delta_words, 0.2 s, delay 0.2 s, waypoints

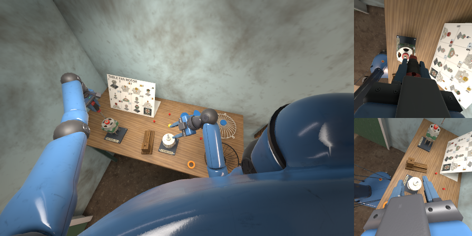R -16 626 311, -69 72 5, -25 -30 92, 50. L -514 646 492, -3 100 5, 30 -4 95, 31. Base. Camera 1752, 0 84 54, 100 0 0

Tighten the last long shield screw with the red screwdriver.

R right 0 tipaway 0 L right 3 away 2 tipaway 1 ccw 51 tipright 3 close 31 B500500500
